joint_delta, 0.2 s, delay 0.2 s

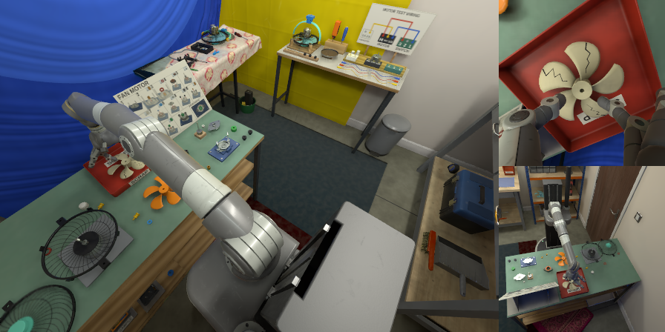R joints 3 70 17 35 -43 90 -78, 827 31 63, 0 0 -100, 52 85 0, 57, tips 0 -41 176, 30 124 157, 0 39 178, -30 125 157. Torso joints 718. Base. Camera -14 100 777, 37 -46 -81, -78 -63 0

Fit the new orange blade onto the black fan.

R505481502525502495500499t500501500i500500501m500499500r500500500 B500500500
